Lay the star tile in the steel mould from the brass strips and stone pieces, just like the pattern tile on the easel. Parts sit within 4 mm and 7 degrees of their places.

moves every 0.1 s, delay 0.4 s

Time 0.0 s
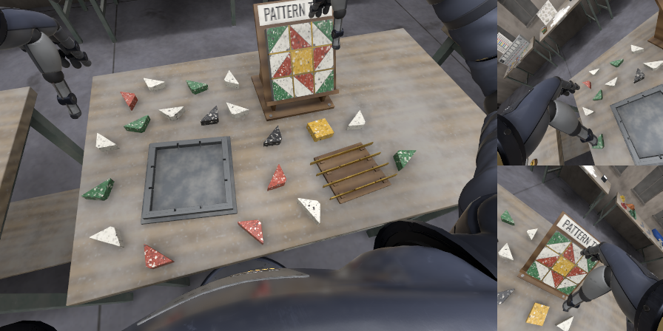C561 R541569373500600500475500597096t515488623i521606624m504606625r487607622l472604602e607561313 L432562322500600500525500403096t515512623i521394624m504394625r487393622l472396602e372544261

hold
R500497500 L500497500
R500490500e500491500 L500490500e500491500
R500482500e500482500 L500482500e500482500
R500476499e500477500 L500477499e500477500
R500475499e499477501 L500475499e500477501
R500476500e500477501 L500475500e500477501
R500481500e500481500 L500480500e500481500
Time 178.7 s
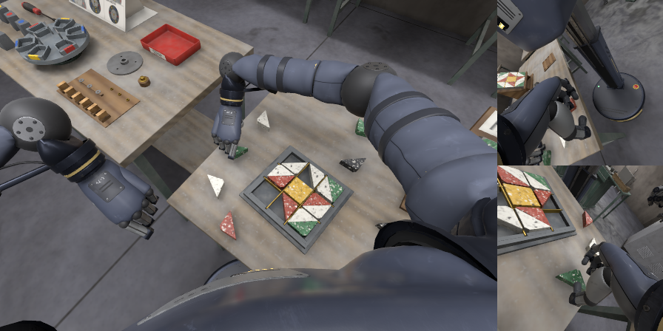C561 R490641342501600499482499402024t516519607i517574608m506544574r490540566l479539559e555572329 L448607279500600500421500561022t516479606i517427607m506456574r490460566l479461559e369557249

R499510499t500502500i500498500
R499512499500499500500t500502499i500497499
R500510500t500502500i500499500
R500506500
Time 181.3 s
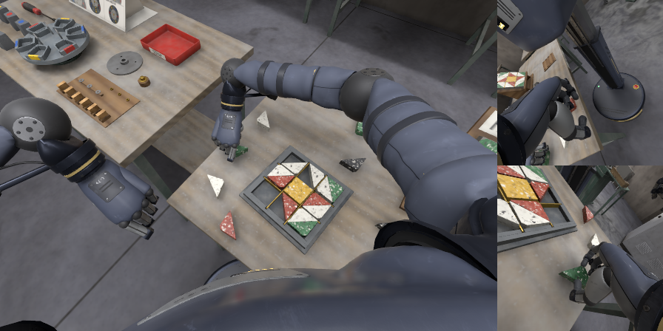C561 R491643342500600500473500404017t517524607i517568608m506544564r490541557l479541552e559573329 L448607279500600500421500561022t516479606i517427607m506456574r490460566l479461559e369557249

R512485478500518500500
R513487476499518500500e537492491
R513492475499518500500e536493489
R514496475500518500500e535495486
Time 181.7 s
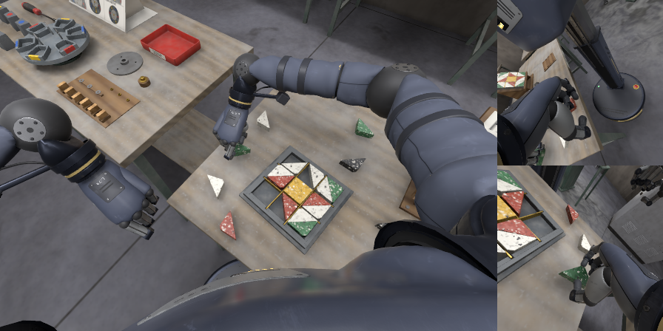C561 R492637338500600500451500413018t517524607i517568608m506545563r490542556l478542551e569572328 L448608279500600500421500561022t516479606i517427607m506456574r490460566l479461559e369558249

R514499474500518500500e534497484
R514501474500519500500e531496484
R513503475499519500500e528496484
R512504477499518501500
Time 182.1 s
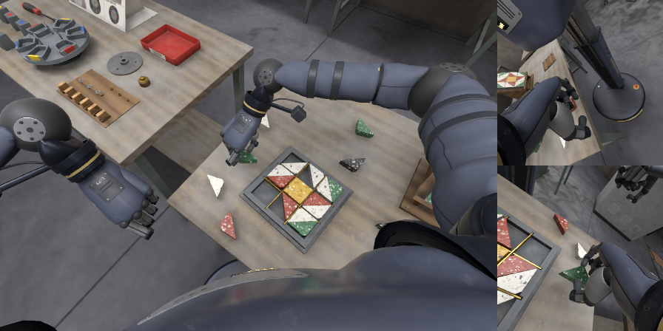C561 R498631327500600500427501432018t517524607i517568608m506545563r490543556l478542551e589568323 L447607279500600500421500561022t516479606i517427607m506456574r490460566l479461559e368557249

R510505481500518501500
R509507484500518500500
R507507487500518500500
R505507490499517500500
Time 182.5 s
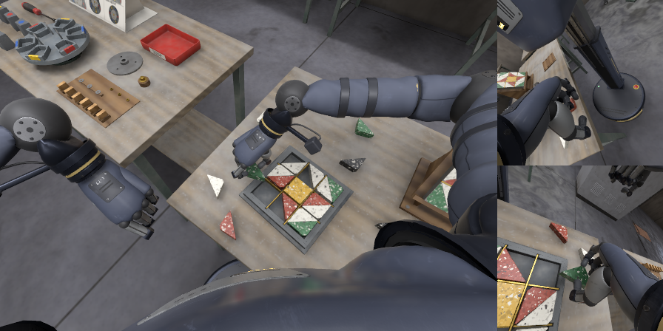C561 R504632317501600500412501452018t517524607i517568608m506545563r490543556l478542551e599567317 L447608279500600500421500561022t516479606i517427607m506456574r490460566l479461559e368557249

R503505494499516500500
R501503498500513500500
R500502500501507500500
hold
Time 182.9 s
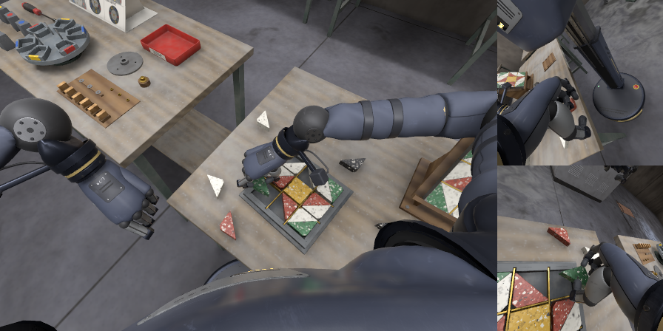C561 R508635309500600500402500481018t517524607i517568608m506545563r490543556l478542551e608568309 L447608279500600500421500561022t516479606i517427607m506456574r490460566l479461559e368558249

hold
R500499500
R500500500
R500502500499500500500
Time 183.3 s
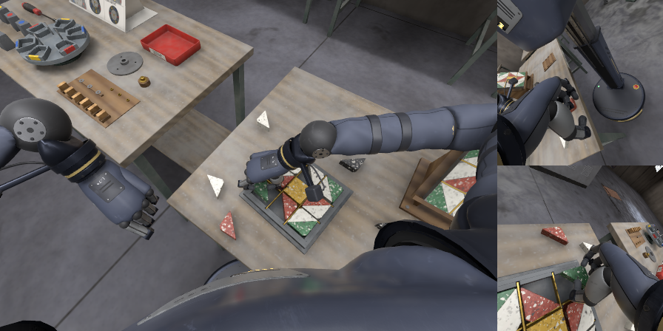C561 R509637308500600500400500496018t517524607i517568608m506545563r490543556l478542551e610570307 L447608279500600500421500561022t516479606i517427607m506456574r490460566l479461559e368558249

R501505500
R501507499
R500507499
R500507500
R500508500
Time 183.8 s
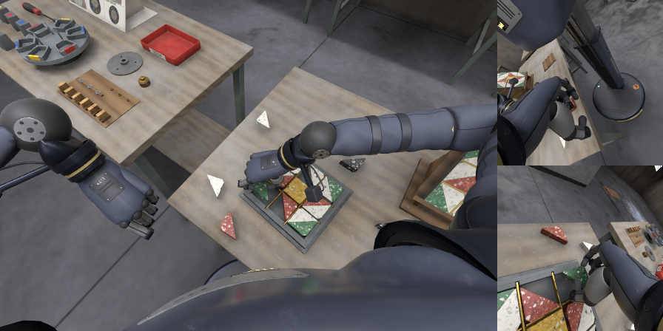C561 R509637309500600500400500496018t517524607i517568608m506545563r490543556l478542551e610570307 L447608279500600500421500561022t516479606i517427607m506456574r490460566l479461559e368558249

R499508500
R497508500t499509497i501491497
R498506500t500503499i501497499
R500504500t500499500i500501500
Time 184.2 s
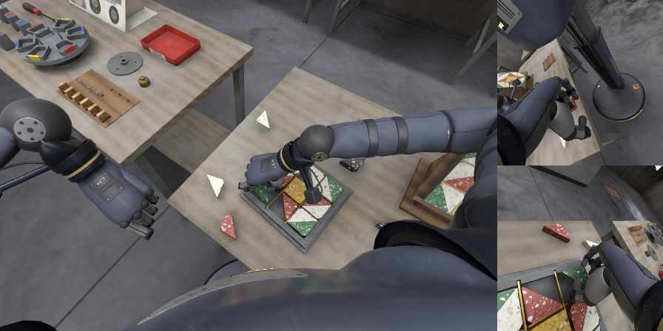C561 R509641308500600499400500496018t517524607i517568608m506545563r490543556l478542551e609572307 L447608279500600500421500561022t516479606i517427607m506456574r490460566l479461559e368558249

Rt500497500i500502500
Rt500496501i500504500
Rt500497500i500503500
Rm500499503r500499502l500499501
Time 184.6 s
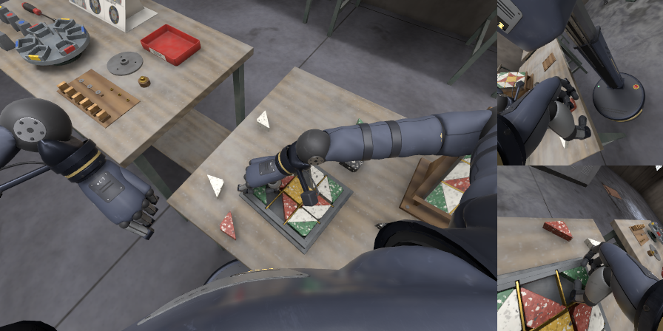C561 R508644308500600499400500496018t517524607i517568608m506545563r490543556l478542551e608573307 L447608279500600500421500561022t516479606i517427607m506456574r490460566l479461559e368558249

R500499500t499500499i499501499m500500506r500496504l501498505
R500494500500499499500m500500506r500499505l500499503
R498488500500498499500i499501500m500500506r500499503l501498505
R493481501500495500500i500501500m500499505r500501504l500500503
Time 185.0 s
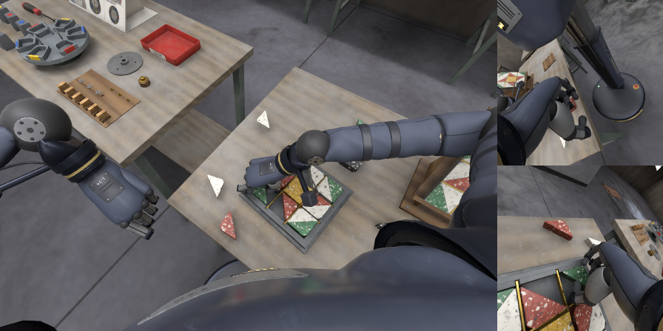C561 R508644308500600499400500496023t517520607i517572608m506545563r490543556l478542551e608573307 L447608279500600500421500561022t516479606i517427607m506456574r490460566l479461559e368558249

R485477503500491500500m500499504l500500502e487489517
R473478507500489500500r500500503l500500502
R462484510500489500500r500500502
R456495510500489500500
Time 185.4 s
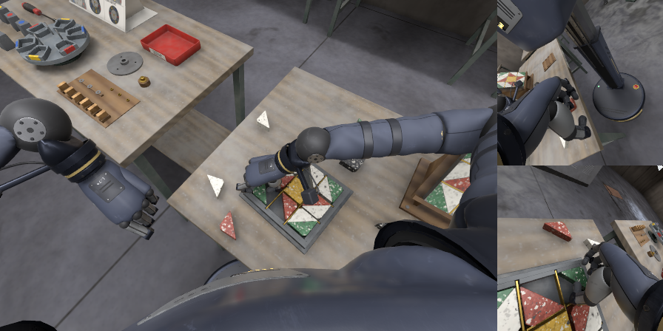C561 R508641308501600499400501494023t516520607i516573608m506544571r490541561l478540556e607571309 L447608279500600500421500561022t516479606i517427607m506456574r490460566l479461559e368558249

R457505510500488500500r500499501
R465514508500489501500r500499501l501499501
R475518506500489501500
R487517503501490500500m500500501
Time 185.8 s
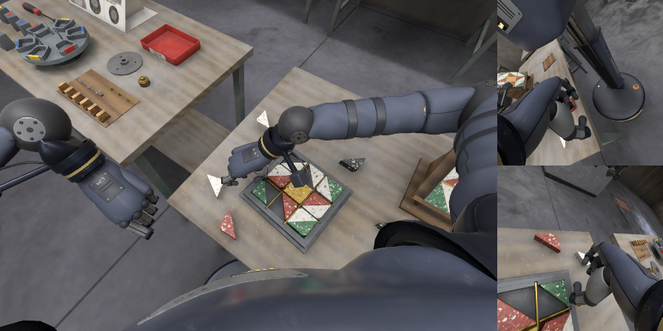C561 R497633311500600500402500480023t516520607i517574608m506543574r490541564l478540558e598570317 L447608279500600500421500561022t516479606i517427607m506456574r490460566l479461559e368557249

R495513501501491500500
R499507500500494501500
R500502500
R500500500
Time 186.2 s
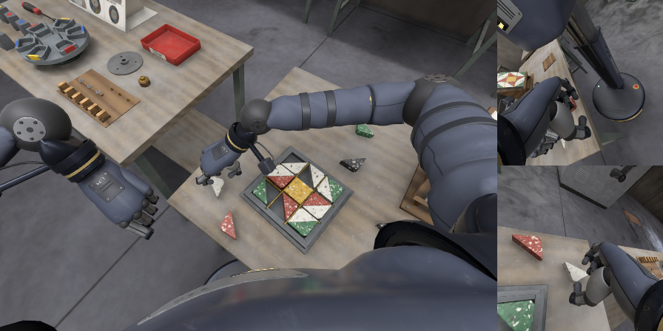C561 R481638314500600499407500463023t516520607i517574608m506543574r490540566l479539559e580574324 L448608279500600500421500561022t516479606i517427607m506456574r490460566l479461559e369557249

hold
R500501500
R499505500
R498509500500501500500t500501500
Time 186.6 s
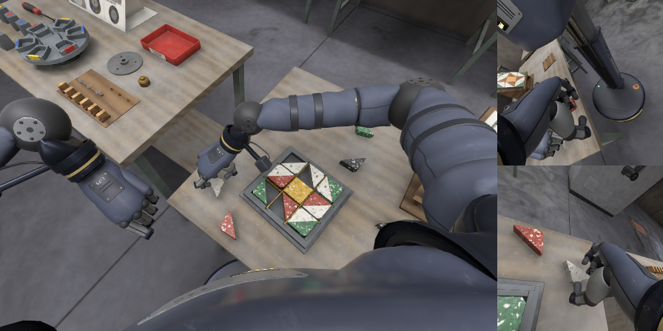C561 R480641315500600500411500455023t516520607i517574608m506543575r490540566l479539560e577576324 L447608279500600500421500561022t516479606i517427607m506456574r490460566l479461559e368557249

R499511499t500504499i500497499m500500499l500500499
R500510499t500501500i500499500l500501500
Rt501504499i501496499r500500499l500500499
Rt500499500i500500501m500500501r500500501l500500501
R500500500t500502500i500497500m500500501r500500501
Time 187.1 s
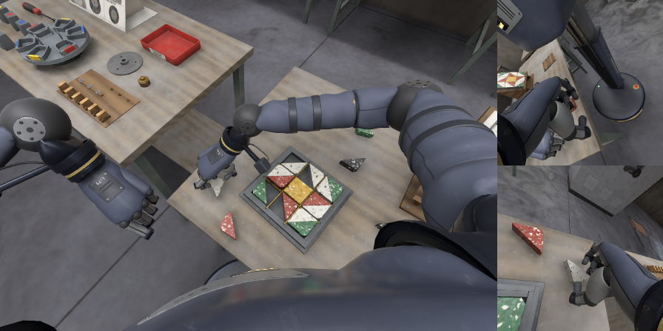C561 R479644315500600500411500455023t516520607i517574608m506543575r490540566l479539560e576577324 L447608279500600500421500561022t516479606i517427607m506456574r490460566l479461559e368558249

Rt500503501i500496501
Ri501495500
Rt500499500i500499500
Rt501504498i501496498m500500498r500500498l500500499
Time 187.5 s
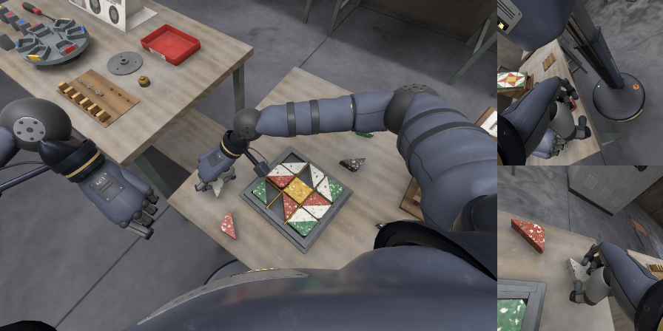C561 R479646315500600500410500456019t517523606i517571607m506543574r490540566l479539559e576579323 L447608279500600500421500561022t516479606i517427607m506456574r490460566l479461559e368557249

Rm500500497r500500497l501500497
Rm500500497r500500497
Rt500505499i500495499m500500497r500500497l501500497
Ri500494498m500500497l500501498
Rt501506498i501494498m500500497r500501498
hold
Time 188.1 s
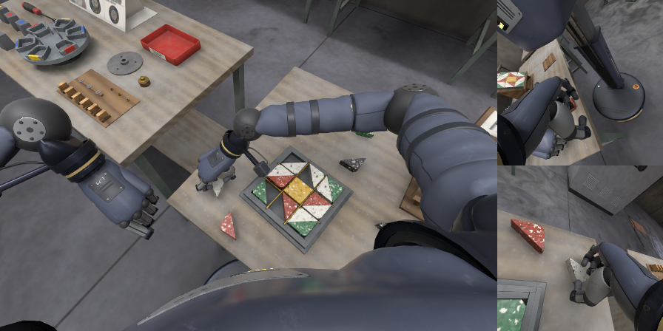C561 R479646315500600500410500456017t517524606i517569608m506543572r490540564l479539558e576579323 L448608279500600500421500561022t516479606i517427607m506456574r490460566l479461559e369557249

R500500500t501507498i501492497m500501498r500501498l500501498
R501495500500502500500e501494502
R502488500500504500500t500509497i501491496m500501498r500501498
R508479499500507500500
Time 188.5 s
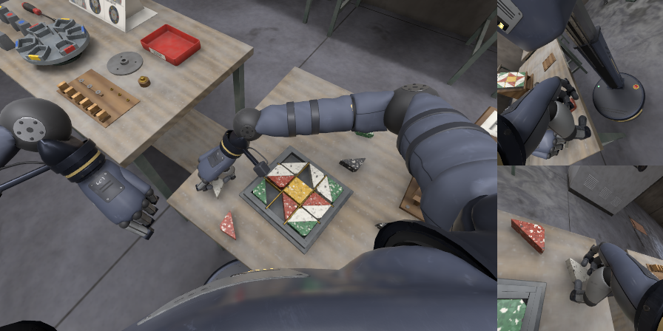C561 R479646315500600500410500456017t517524606i517569608m506543568r490541561l479540555e576579324 L447608279500600500421500561022t516479606i517427607m506456574r490460566l479461559e368557249

R518472497500509500500t501511496i502490496m500500498r499501498l500500498
R532472495500510500500
R544477492500510500500t501512496i502488495m500500498r500501498l500501498
R550487491500510500500
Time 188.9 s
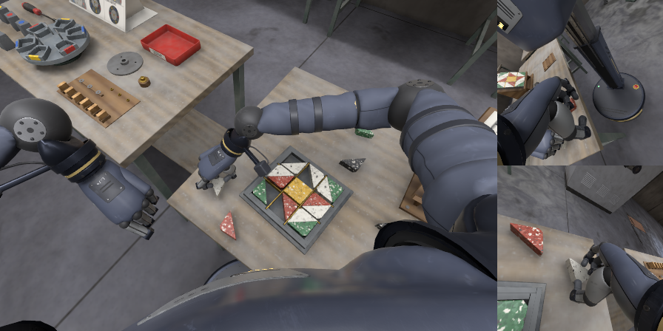C561 R480643315500600500409500459017t517524607i517569608m506545566r490542559l478541554e577577324 L448608279500600500421500561022t516479606i517427607m506456574r490460566l479461559e369558249

R551497491500511500500
R547505492500511500500
R540509493499510499500
R527511495499510499500
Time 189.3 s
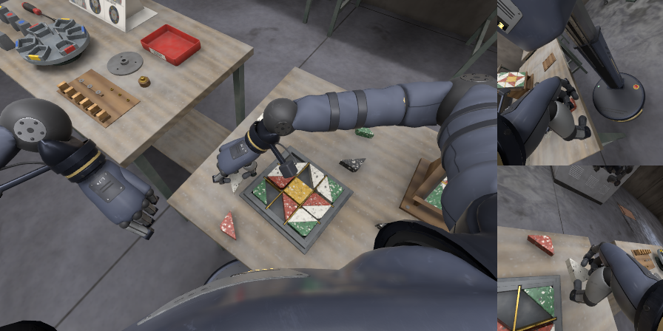C561 R498632312500600500403500476017t517524607i517569608m506545564r490543557l478542551e599569317 L447608279500600500421500561022t516479606i517427607m506456574r490460566l479461559e368558249

R515511497500509500500
R506507499500505500500
hold
hold
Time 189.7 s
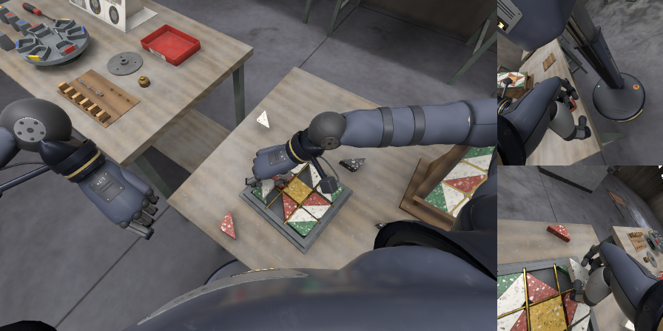C561 R515635309500600500400500492017t517524607i517568608m506545564r490543557l478542551e615565304 L447608279500600500421500561022t516479606i517427607m506456574r490460566l479461559e368558249

hold
R500502499498500500500
R501504499497499500500
R501506499
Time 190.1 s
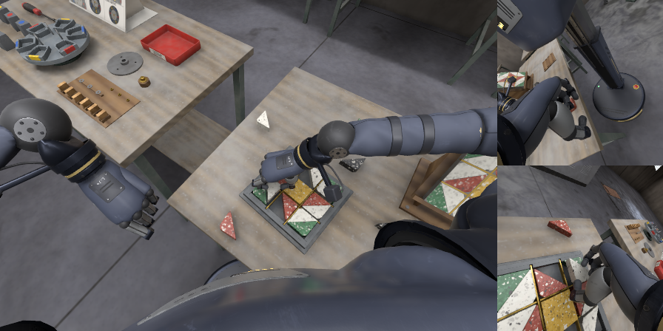C561 R517637309500600500400500497017t517524607i517568608m506545564r490543557l478542551e617566302 L447608279500600500421500561022t516479606i517427607m506456574r490460566l479461559e368558249

R500506500e497500503
R499505500
R498504500
R499505499
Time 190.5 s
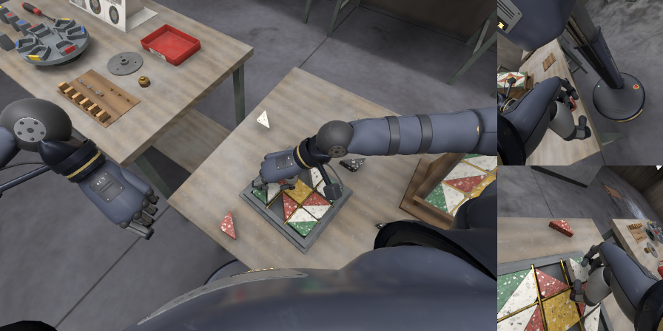C561 R517639308500600497400500496017t517524607i517568608m506545564r490543557l478542551e616566302 L447608279500600500421500561022t516479606i517427607m506456574r490460566l479461559e368558249

R500505500t500510497i502491497m500500499r500500499
R500505500t500503499i501497499
R500504500t500499500i500501500m500500501r500500501
R500502500t500497500i499502500m500500501r500500501
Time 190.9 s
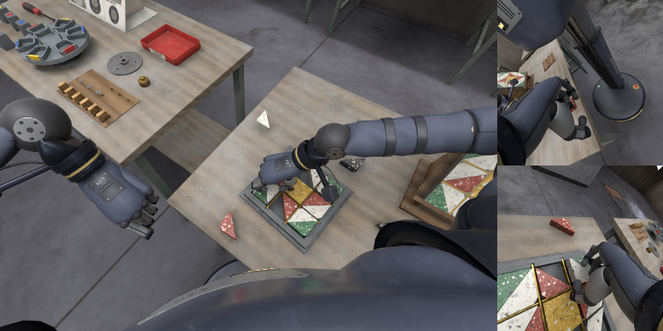C561 R517641308500600497400500496017t517524607i517568608m506545564r490543557l478542551e615567303 L448608279500600500421500561022t516479606i517427607m506456574r490460566l479461559e369558249

Rt500496501i499504500
Rt500497500i499504500m500499503r500499502l500499501
Rt500499499m500500506l501498505
R500499500m500499507r500497504l500499503
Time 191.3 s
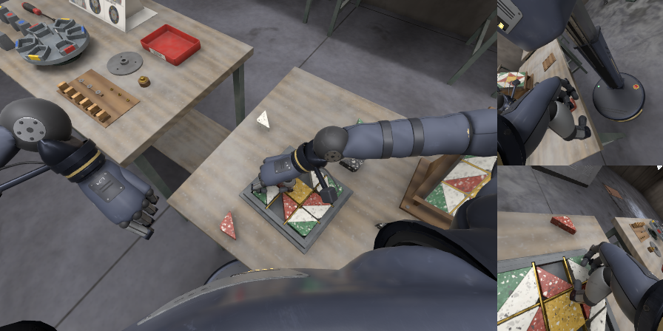C561 R517642308500600497400500496018t517524607i517569608m506545564r490543557l478542551e615567303 L447608279500600500421500561022t516479606i517427607m506456574r490460566l479461559e368558249

R500493501m500500506r500498504l500499502
R500485504t500499500i500501500m500500504r500498504l501498503
R499479515500499500500r500500502
R498478528500498499500r500500502
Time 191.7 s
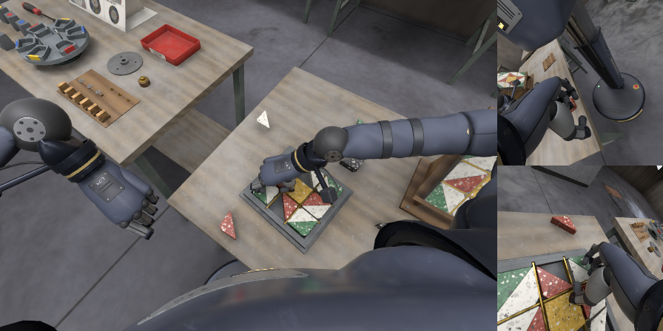C561 R517643308500600497400500496023t517520607i516573608m506544568r490542559l478540554e615567303 L447608279500600500421500561022t516479606i517427607m506456574r490460566l479461559e368558249

R497481541500498500500m500500501r500500502l500500501
R496486549500498500500l500500501
R496492553501498500500
R496496554501498500500r500501501l500501501e481500518
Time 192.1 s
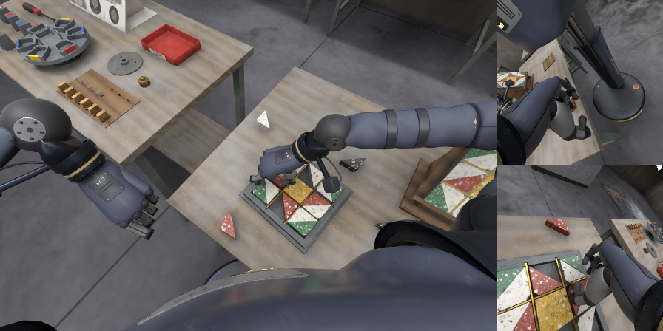C561 R516634315500600498400500494024t517519607i516574608m506544574r490540564l479538558e615564305 L447608279500600500421500561022t516479606i517427607m506456574r490460566l479461559e368558250

R496499553501498500500e478501519
R496501554501498500500l500501501
R497507553501498500500
R497512551
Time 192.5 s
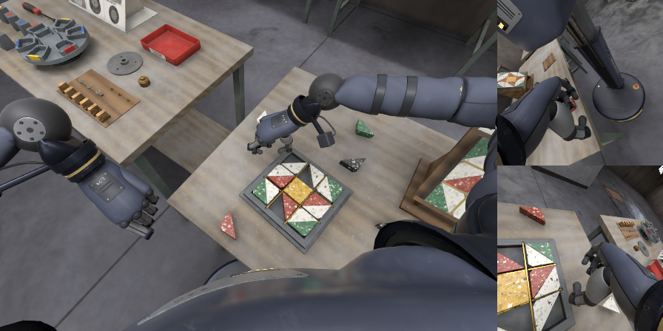C561 R515630335500600498400500491024t517519607i516574608m506544574r490539565l479538558e610563310 L447608279500600500421500561022t516479606i517427607m506456574r490460566l479461559e368558249

R497517544501499500500
R498519535501498500500
R499519523502498499500
R500516512502498499500e486505505
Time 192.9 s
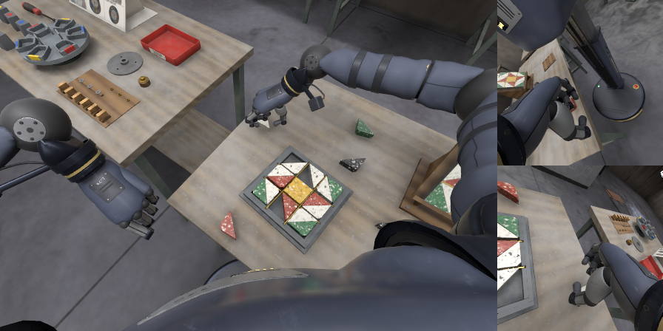C561 R513632358500600498401500488024t517519607i516574608m506544574r491540566l479539559e599565318 L448608279500600500421500561022t516479606i517427607m506456574r490460566l479461559e368557249

R501509505501499500500
R500502501
hold
hold
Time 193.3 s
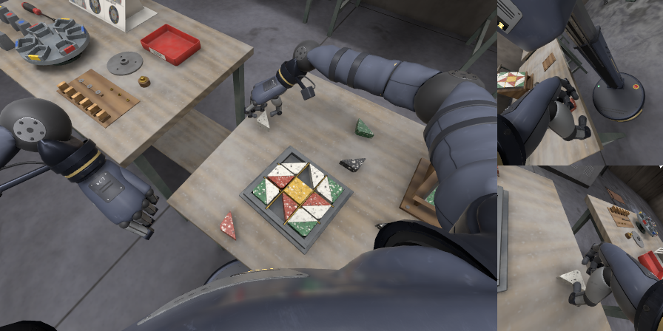C561 R512641372500600499401500485024t517519607i516574608m506544574r491540566l479539560e586571323 L448608279500600500421500561022t516479606i517427607m506456574r490460566l479461559e369557249

R500505500
R499510500t500502500i500498500
R499511500i500497499m500500499
R499509500i500498500m500499500
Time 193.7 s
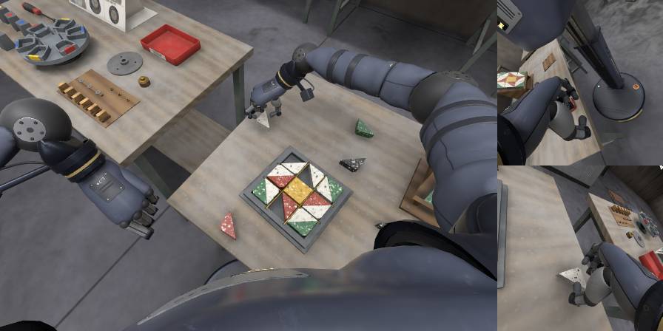C561 R512642372500600500401500485024t517519607i516574608m506544574r491540566l479539560e586571323 L447608279500600500421500561022t516479606i517427607m506456574r490460566l479461559e368558249

R500506499t500502499i501496499m500500499r500500499l500500499
Rt500501500i500501500m500500501r499500500l501500500
Ri500501500l500500501
Rt500503500i500496500l500500501
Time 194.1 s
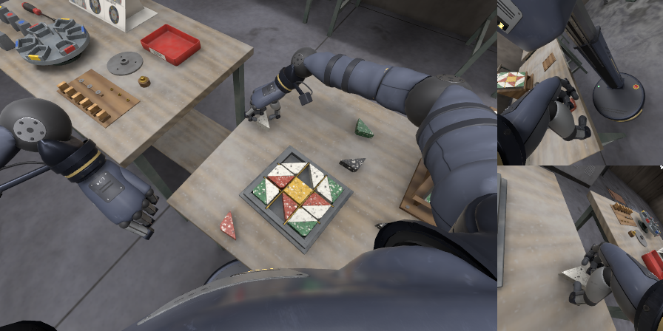C561 R512646372500600500401500485021t517521607i517572608m506544574r491540566l479539560e584574323 L448608279500600500421500561022t516479606i517427607m506456574r490460566l479461559e368558249

Rt500504500
Rt500505500
Rt500502499i500498499m500500499l500500499
Rt500506498i501494498m500500497r500500497l500500497
